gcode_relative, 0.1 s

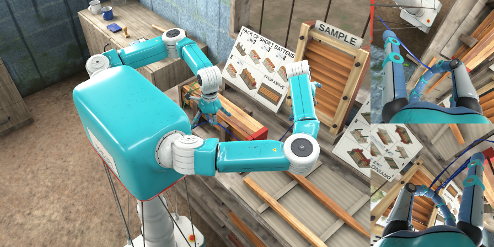R 572 -306 1237, 47 1 -88, -3 100 0, 0, tips 0 -4 111, 87 0 116, 0 7 111, -79 0 120. L 274 -103 1176, 0 -1 -100, 25 97 -1, 0, tips 0 6 111, 84 0 118, 0 -5 110, -84 0 118. Base. Camera -320 -792 2093, 40 58 -71, 79 -62 -6

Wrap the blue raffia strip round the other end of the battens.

T1 G91 G1 X1.9 Y2.9 Z-1.9 A-0.2 B-0.4 C-0.4 S0.5
T2 G91 G1 X-0.6 Y0.7 Z-22.4
